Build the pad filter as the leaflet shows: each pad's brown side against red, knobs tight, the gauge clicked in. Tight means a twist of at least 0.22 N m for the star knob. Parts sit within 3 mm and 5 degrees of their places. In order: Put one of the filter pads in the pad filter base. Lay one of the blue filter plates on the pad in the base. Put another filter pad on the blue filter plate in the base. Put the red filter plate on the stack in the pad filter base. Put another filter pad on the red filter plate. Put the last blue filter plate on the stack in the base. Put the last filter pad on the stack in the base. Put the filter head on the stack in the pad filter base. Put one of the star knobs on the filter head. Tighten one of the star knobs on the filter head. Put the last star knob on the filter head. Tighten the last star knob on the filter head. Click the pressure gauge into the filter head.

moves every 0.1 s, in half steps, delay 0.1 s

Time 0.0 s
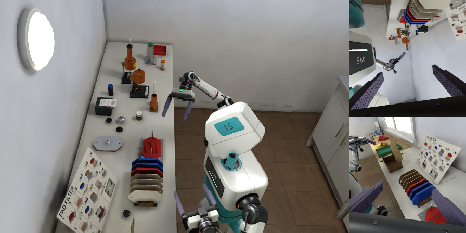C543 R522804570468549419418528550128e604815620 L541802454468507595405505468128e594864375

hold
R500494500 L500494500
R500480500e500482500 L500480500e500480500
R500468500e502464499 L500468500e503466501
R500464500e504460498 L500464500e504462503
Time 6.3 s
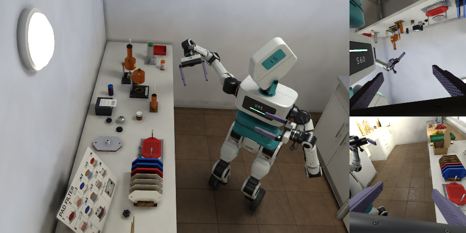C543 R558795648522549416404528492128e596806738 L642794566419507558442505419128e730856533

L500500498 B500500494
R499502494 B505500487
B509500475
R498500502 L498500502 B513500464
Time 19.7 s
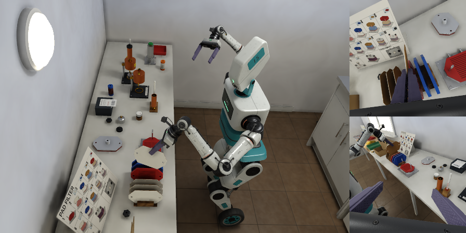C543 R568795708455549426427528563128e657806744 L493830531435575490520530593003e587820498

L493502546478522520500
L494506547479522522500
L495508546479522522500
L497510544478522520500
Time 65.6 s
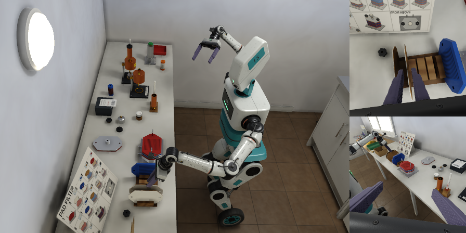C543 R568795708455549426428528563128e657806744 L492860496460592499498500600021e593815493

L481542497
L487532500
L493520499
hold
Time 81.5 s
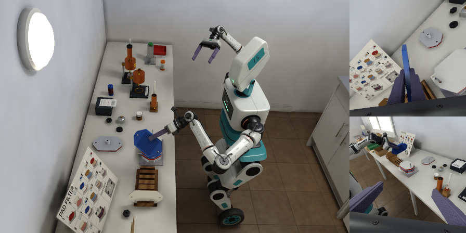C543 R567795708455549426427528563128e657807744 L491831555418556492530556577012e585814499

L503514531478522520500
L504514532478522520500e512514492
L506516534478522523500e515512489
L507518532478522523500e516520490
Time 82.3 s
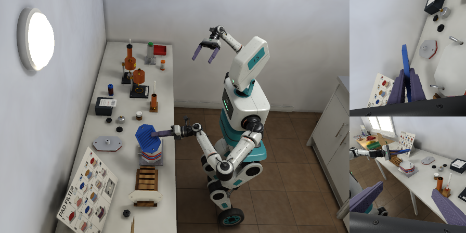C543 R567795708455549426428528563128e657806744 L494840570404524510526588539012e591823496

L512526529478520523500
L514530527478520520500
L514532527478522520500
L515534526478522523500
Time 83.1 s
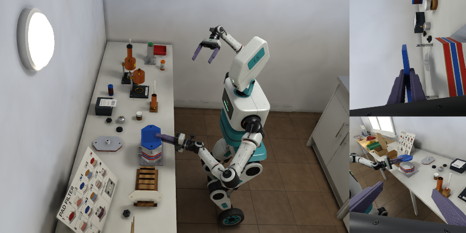C543 R568795708455549426428528563128e657806744 L500854581406502535504600504012e599834494

L505510507495506506500
hold
hold
hold
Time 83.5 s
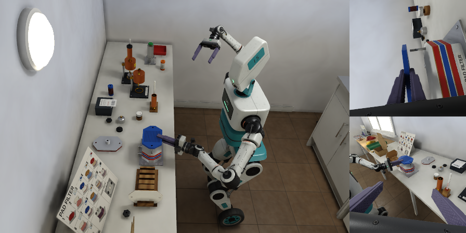C543 R567795708455549426428528563128e657806744 L501856583408500539501600501012e600835494

hold
L500498500500500503500
L500496500
L500496500
hold
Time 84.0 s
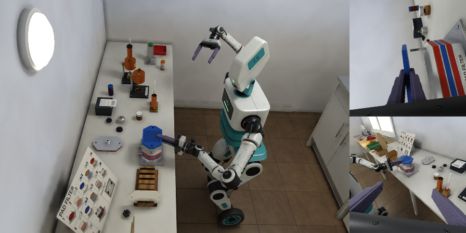C543 R567795708455549426428528563128e657806744 L501856583408500539500600501012e600835494

hold
hold
L500508500
L497518500497498500500
L497526500497498497500
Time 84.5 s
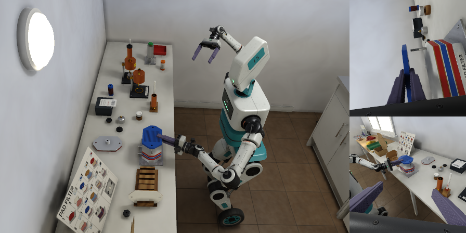C543 R568795708455549426428528563128e657806744 L501857583408500539500600500012e599836495

L500528500500500494500
L502528501501502490500
L502528501500500487500
L500528500500500487500
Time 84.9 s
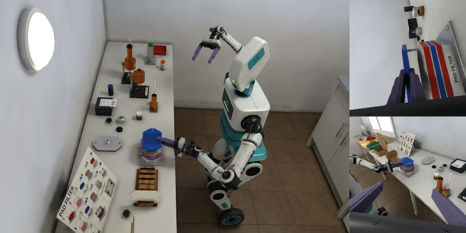C543 R568795708455549426428528563128e657806744 L501863583408506539506600500012e599837495

L500524500501500490500
L500512500500500494500
L500502500
L500498500500500500500
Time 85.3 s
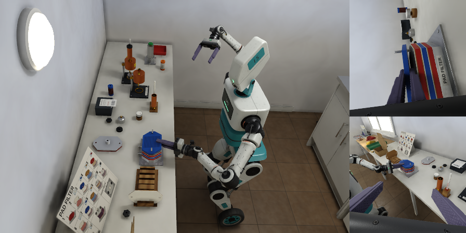C543 R567795708455549426428528563128e657806744 L501868583408512539513599500012e599836495

hold
hold
L500500500500500500510
L500500500500500500506
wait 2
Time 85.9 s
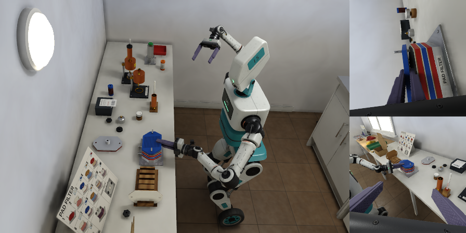C543 R568795708455549426427528563128e657806744 L501867583408512538513599500020e599836495

L504504498
L521498491
L541496482
L552492476503498500500e537484474
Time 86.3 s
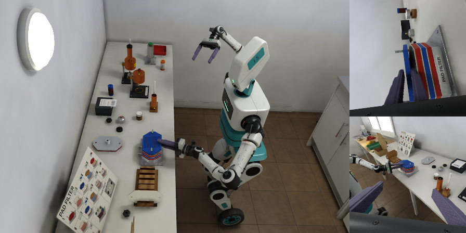C543 R568795708455549426427528563128e657806744 L507867580408512538513599500018e602835493

L550490474505496497500
L529488475515492492500
L506486477522486487500
L497482476527482483500
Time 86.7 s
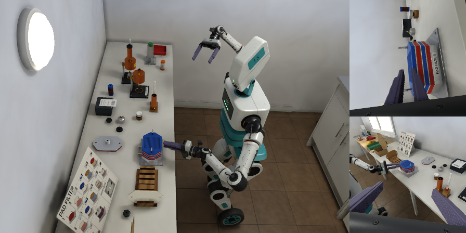C543 R568795708455549426428528563128e657806744 L512864575407515532520597514018e608832489

L496482476528482482500
L496482476527482483500
L496484476527480483500
L496484476528480482500
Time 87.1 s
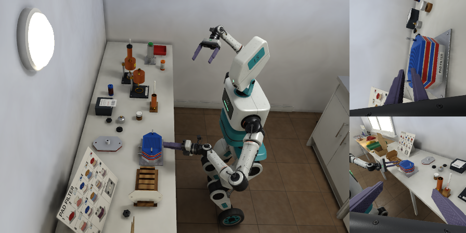C543 R568795708455549426428528563128e657806744 L511861570405521524528590534018e608831488

L496484476528480482500
L495484472527480483500
L494484469527480483503
L496486465527480483500
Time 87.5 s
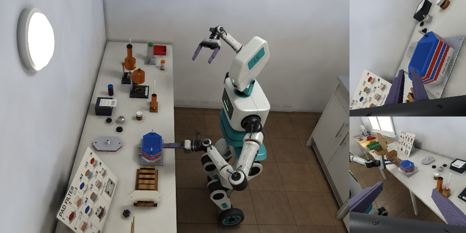C543 R568795708455549426428528563128e657806744 L510857563406531514532574559018e608828488

L494486461527478483500
L492488457525478482500
L492488454524478484500e501472493
L491490451524476484500e501472493
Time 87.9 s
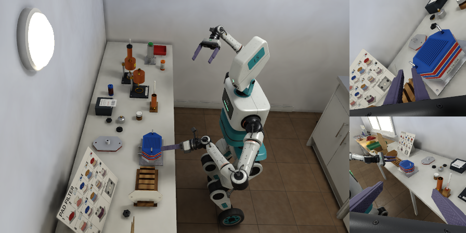C543 R568795708455549426428528563128e657806744 L509854555408539506530558575021e609824486

L493490452524476481500e502480494
L491490448524476481500e505480494
L489492444524478481500
L487494437522478480500
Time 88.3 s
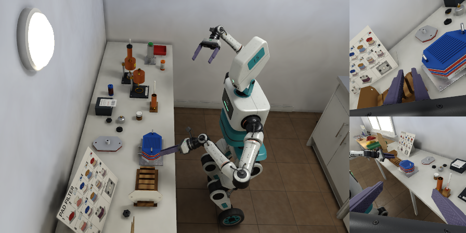C543 R568795708455549426427528563128e657806744 L506852541416554498521537591021e610819485

L487496432519476477500
L486496423518476476500
L486498420518478476500
L484500413518480473500
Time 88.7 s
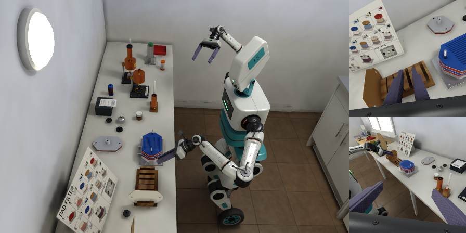C543 R568795708455549426427528563128e657806744 L503851524428569493510521597021e611815484

L481502408518482473500
L479504404516484472500
L478506398514486470500
L477506397514488470500
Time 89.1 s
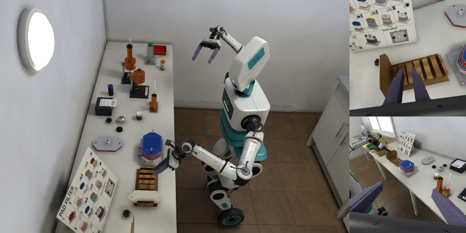C543 R568795708455549426428528563128e657806744 L499852505443582494502508600021e607813485

L479508401513490472500e449480523
L483508421508494478500
L488504440504496485500
L493504468502496491500
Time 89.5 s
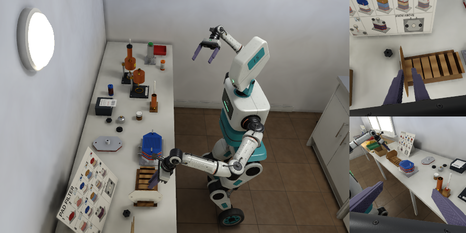C543 R568795708455549426428528563128e657806744 L495854487459591500498499600021e596809490

hold
hold
hold
L501502498
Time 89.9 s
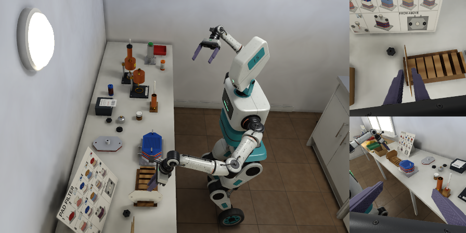C543 R568795708455549426428528563128e657806744 L495854487460592499498500600021e595809491

L498504499
L494516498
L488532498
L481544497
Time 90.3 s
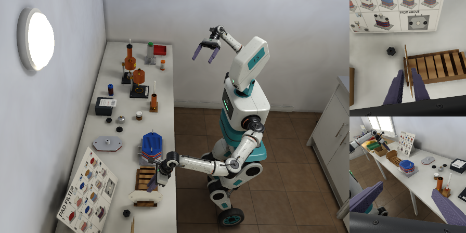C543 R568795708455549426428528563128e657806744 L494857486460592499498500600021e594810492

L478548498
L480544499
L484534500
L492518501
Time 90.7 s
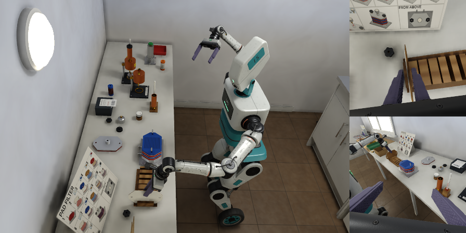C543 R567795708455549426428528563128e657806744 L489867486460592499498500600021e591814494

L497506500
hold
L501500498499500502479
hold
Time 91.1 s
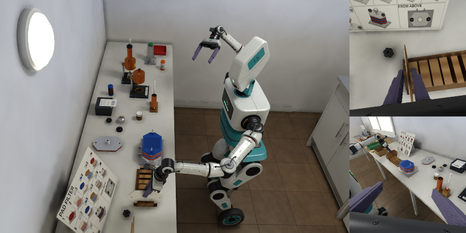C543 R568795708455549426428528563128e657806744 L489867486459591499498501600021e591814494

hold
hold
hold
hold
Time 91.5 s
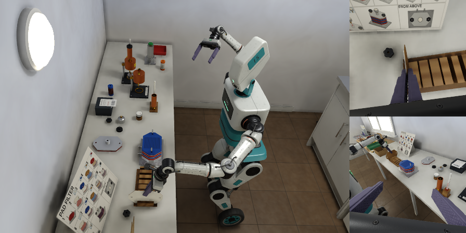C543 R568795708455549426428528563128e657806744 L489867486459591499498500600003e591814494

L501496498
L506474500
L513448500
L521422500500500500500
L526404501
